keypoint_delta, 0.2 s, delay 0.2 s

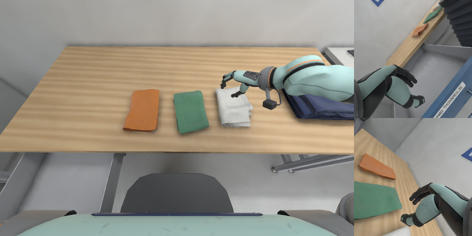R 190 361 325, -18 97 18, -69 -25 68, 35, tips 13 15 104, 18 63 105, 4 63 105. L -510 495 -188, 2 99 12, -11 12 -99, 32, tips 12 -17 105, 18 -61 105, 3 -62 105. Base. Head 0 53. Camera 1351, 0 87 50, 100 0 0

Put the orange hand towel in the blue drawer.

R500499500497500504503502497t500500500i500500500m500500500 L488488570496500488503504488t501500500m500499500 B500500500
